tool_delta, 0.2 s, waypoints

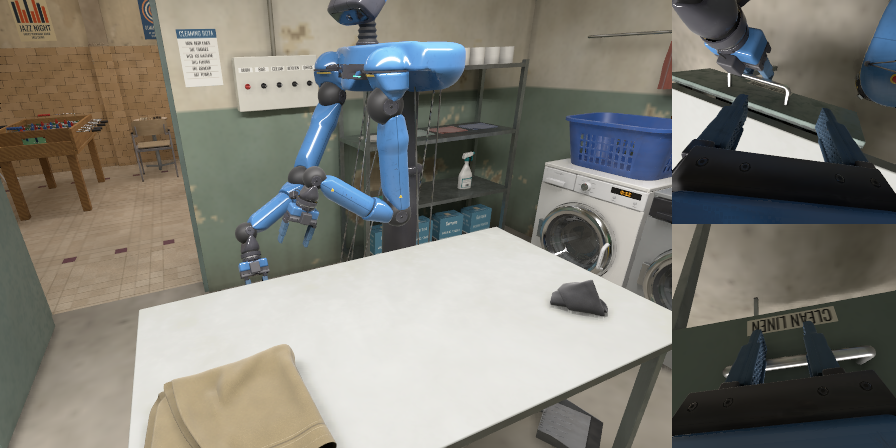R -281 734 1122, 22 82 -52, 92 0 39, 44. L -160 556 1179, -36 93 -9, 86 37 36, 80. Base. Camera 1476, -1 39 92, 100 3 0

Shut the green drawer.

R492500503500500500500 L500500500 B500500500
